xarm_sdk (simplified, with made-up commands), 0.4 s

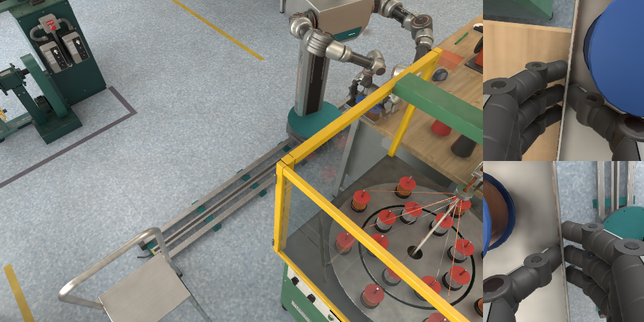R 487 -110 921, -4 -23 -97, -95 -28 10, 0, tips 0 -9 144, 23 6 146, 0 6 146, -23 6 146. L 677 -51 922, 16 -16 -97, -94 -32 -10, 0, tips 0 10 144, 23 -5 146, 0 -5 146, -23 -5 146. Base. Camera 1645 -1191 2277, -58 19 -79, 38 92 -5
right.set_servo_cartesian([487.4, -109.6, 920.9, 173.9, -11.9, -72.5])
right.set_gripper_position(0)
right.move_thumb(0.0, -8.9, 143.9)
right.move_index(23.0, 6.2, 146.0)
right.move_middle(0.0, 5.9, 146.1)
right.move_ring(-23.0, 5.6, 145.9)
left.set_servo_cartesian([677.4, -50.9, 921.8, -174.2, -11.8, -72.6])
left.set_gripper_position(0)
left.move_thumb(0.0, 10.0, 144.2)
left.move_index(23.0, -4.6, 146.4)
left.move_middle(0.0, -4.8, 146.2)
left.move_ring(-23.0, -5.0, 146.4)
base.move(0.0, 0.0, 0.0)

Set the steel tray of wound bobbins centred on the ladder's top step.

right.set_servo_cartesian([486.7, -108.6, 966.8, 173.9, -12.0, -72.5])
right.move_thumb(0.0, 12.7, 131.9)
right.move_index(23.0, -5.5, 140.1)
right.move_middle(0.0, -5.6, 140.9)
right.move_ring(-23.0, -5.8, 140.8)
left.set_servo_cartesian([676.5, -49.7, 969.2, -174.2, -11.9, -72.6])
left.move_thumb(0.0, -12.7, 131.5)
left.move_index(23.0, 8.0, 140.4)
left.move_middle(0.0, 6.6, 140.7)
left.move_ring(-23.0, 7.7, 140.5)
base.move(-0.1, 0.1, 0.0)
